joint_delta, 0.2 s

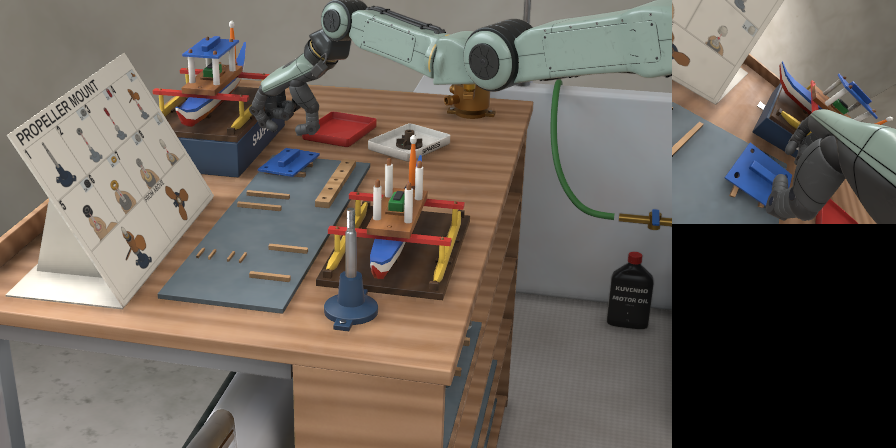R joints 19 66 30 10 -60 -24, 891 -238 77, 0 -9 -100, 100 2 0, 22, tips 22 27 129, 22 85 131, 8 53 90, -13 48 80. Torso joints 550. Base. Camera -31 1499 804, 39 -82 -42, -91 -42 -1

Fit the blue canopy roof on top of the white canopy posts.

R500500518498483503501t500500500i500500500m500500500r500500500 T475 B500500500
